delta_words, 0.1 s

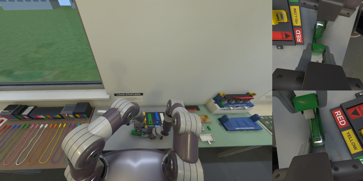R 67 874 310, -71 69 11, 15 -1 99, 33. L 22 789 316, -1 100 0, -14 0 -99, 28. Base. Camera 893, 0 70 71, 100 0 0

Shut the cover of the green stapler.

R down 1 tipaway 0 close 33 L right 18 down 24 near 2 tipright 1 close 3 B500500500
